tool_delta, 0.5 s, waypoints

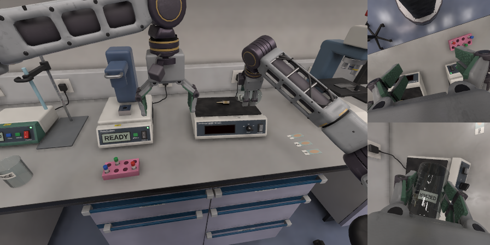R 272 331 652, 20 86 47, -7 49 -87, 65. L -42 240 391, 0 100 0, -99 0 -14, 112. Camera 507, 0 59 81, 100 0 0

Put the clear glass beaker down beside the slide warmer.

R475601462481439522485 L500500500500500500500
